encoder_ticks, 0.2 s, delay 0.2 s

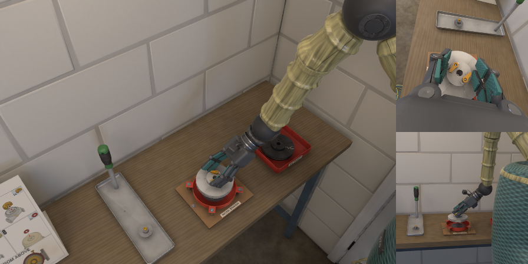R joints 142 -9 -3 128 121 -45 23, 680 -77 120, 49 54 -68, 74 -67 0, 55. Torso joints 698. Base. Camera 463 503 1042, 28 -59 -76, -91 -42 0
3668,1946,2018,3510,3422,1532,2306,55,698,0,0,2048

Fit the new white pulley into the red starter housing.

3655,1944,2017,3508,3433,1526,2294,45,698,0,0,2048
